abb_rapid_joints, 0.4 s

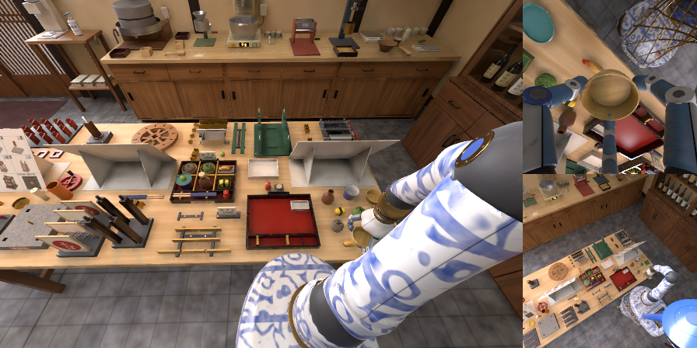R joints 62 13 21 140 -11 29 -136, 276 -198 170, 0 -1 -100, -24 97 -1, 65, tips 0 -40 147, 36 20 146, -36 20 146. Torso joints 586. Base. Camera 16 148 825, 63 -2 -77, -3 -100 0
MoveAbsJ [62.0,12.7,21.3,139.5,-10.6,28.9,-135.5], vmax, fine, tool0;
g_MoveTo 65.3;
Set_thumb [0.0,-40.3,146.5];
Set_index [35.9,19.9,146.4];
Set_middle [-35.5,19.6,146.4];
Set_torso [585.7];
Set_base [0.0,0.0,0.0];

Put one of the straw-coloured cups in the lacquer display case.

MoveAbsJ [45.0,15.4,25.9,136.3,-14.5,30.7,-118.9], vmax, fine, tool0;
g_MoveTo 50.5;
Set_thumb [0.0,-31.4,144.9];
Set_index [25.0,12.2,143.5];
Set_middle [-26.2,13.0,144.4];
Set_base [-0.1,-0.2,0.0];
